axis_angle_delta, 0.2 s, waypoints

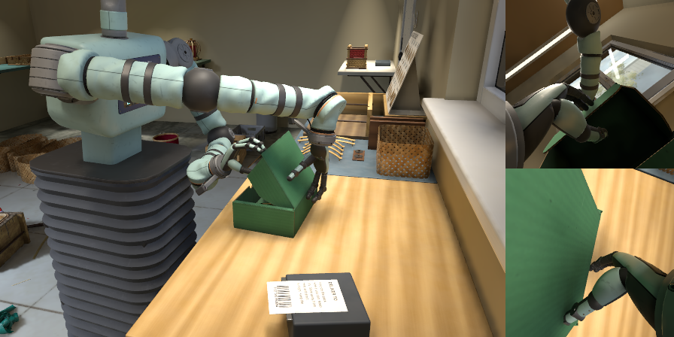R 546 -22 890, -41 -58 -71, 41 57 -71, 81, tips 13 -11 103, 17 80 106, 4 90 105. L 434 -17 945, 98 -16 -12, -12 3 -99, 47, tips 13 -10 105, 18 -69 106, 3 -70 106. Base. Camera 760 -897 1279, -34 87 -35, 93 35 -2

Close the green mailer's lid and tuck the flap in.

right position: -0.2 0.0 -0.2; rotation: 0.45 -0.30 -0.84 4.0; gripper: 8.0; thumb: 0.0 0.0 0.0; index: 0.1 -0.1 0.1; middle: 0.0 0.0 0.0
left position: -0.8 0.1 -1.2; rotation: 0.17 0.98 0.02 8.9; gripper: 6.6; thumb: 0.0 1.0 0.0; index: 0.0 -0.9 0.0; middle: 0.1 -1.0 -0.1
base: 0.0 0.0 0.0
